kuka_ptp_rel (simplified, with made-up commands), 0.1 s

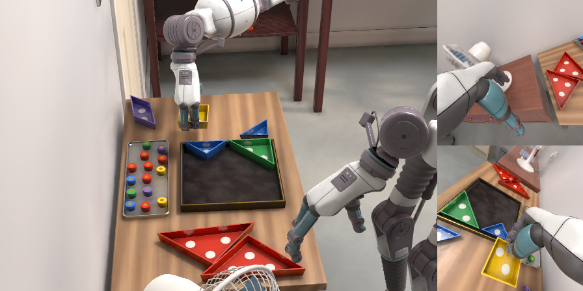R joints 31 51 -31 94 75 -70 -43, 598 -349 86, -7 -12 -99, 46 88 -14, 0, tips 22 48 153, 30 66 155, 6 67 154. L joints 34 61 -32 123 41 -75 45, 591 317 247, 0 0 -100, -100 0 0, 119, tips 21 13 152, 30 -130 154, 6 -130 154. Torso joints 569. Base. Camera 1117 1041 1132, -31 -73 -61, -91 40 -1

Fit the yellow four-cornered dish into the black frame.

R: PTP_REL {A1 -1.05, A2 -0.64, A3 -0.10, A4 2.86, A5 -5.31, A6 1.00, A7 9.37}
